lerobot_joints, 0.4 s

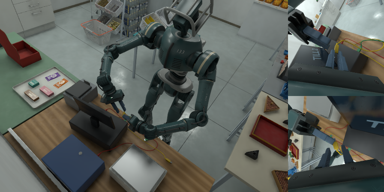R joints 74 20 -72 71 99 -77 6, 531 2 221, -11 54 -83, 61 -62 -49, 34. L joints 48 29 -48 71 115 -67 -145, 534 46 194, -3 -93 -37, -35 35 -87, 11. Torso joints 467. Base. Camera 973 499 1080, -54 -41 -74, -69 72 10
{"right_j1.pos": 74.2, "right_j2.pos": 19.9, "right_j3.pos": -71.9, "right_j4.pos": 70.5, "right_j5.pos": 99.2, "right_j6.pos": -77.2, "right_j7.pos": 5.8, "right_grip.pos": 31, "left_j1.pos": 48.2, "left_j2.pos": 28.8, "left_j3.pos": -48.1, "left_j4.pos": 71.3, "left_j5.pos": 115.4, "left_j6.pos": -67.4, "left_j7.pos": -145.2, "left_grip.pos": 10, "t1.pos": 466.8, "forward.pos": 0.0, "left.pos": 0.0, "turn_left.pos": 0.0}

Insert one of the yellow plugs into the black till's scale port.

{"right_j1.pos": 74.1, "right_j2.pos": 19.8, "right_j3.pos": -71.9, "right_j4.pos": 70.5, "right_j5.pos": 99.0, "right_j6.pos": -76.9, "right_j7.pos": 5.8, "right_grip.pos": 31, "left_j1.pos": 48.1, "left_j2.pos": 28.9, "left_j3.pos": -48.1, "left_j4.pos": 71.5, "left_j5.pos": 115.4, "left_j6.pos": -67.3, "left_j7.pos": -145.0, "left_grip.pos": 0, "t1.pos": 466.8, "forward.pos": 0.1, "left.pos": 0.0, "turn_left.pos": 0.0}
